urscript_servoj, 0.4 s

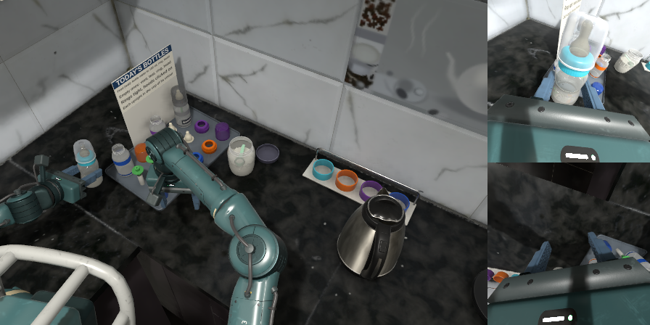R joints 112 -9 -99 58 114 -92 47, 474 100 199, 0 -1 -100, -32 95 -1, 72. L joints 65 97 -72 128 29 -34 -112, 487 398 170, 91 -1 -40, 0 -100 1, 49. Torso joints 356. Base. Camera 46 -276 998, 58 27 -77, 40 -92 -2
servoj([1.9531, -0.1486, -1.7260, 1.0197, 1.9957, -1.6005, 0.8158]) # right
rq_move(89) # right
servoj([1.1277, 1.6995, -1.2612, 2.2425, 0.5139, -0.5946, -1.9615]) # left
rq_move(141) # left
set_torso([0.356])
set_base([0.000, 0.000, 0.0000])

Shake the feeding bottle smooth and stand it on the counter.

servoj([1.1404, 1.7083, -1.1934, 2.2474, 0.6399, -0.6235, -2.0538]) # left
rq_move(164) # left
